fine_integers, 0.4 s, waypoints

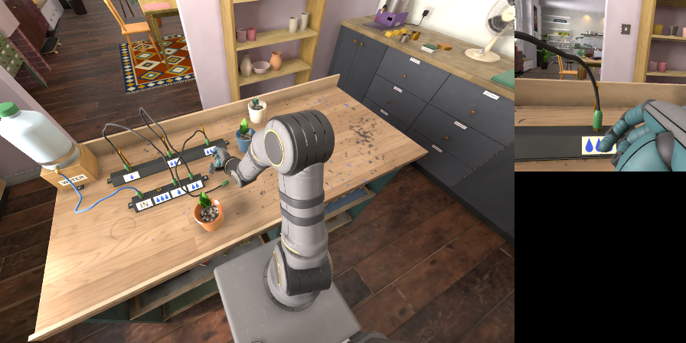R 533 76 61, 48 55 -68, 86 -45 24, 14, tips 15 21 90, 14 58 92, 5 36 62. Base. Head -25 52. Camera 7 127 632, 56 -26 -79, -42 -91 0
53267,7581,6056,-22377,-15190,-11347,1401,1452,2051,9014,1442,5778,9174,534,3646,6222,0,0,0,-4378,9092

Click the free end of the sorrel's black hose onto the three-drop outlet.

50076,5013,6412,-22777,-21057,-7352,1444,1452,2012,9017,1507,5715,9188,536,3665,6197,-8,13,0,-4372,9088
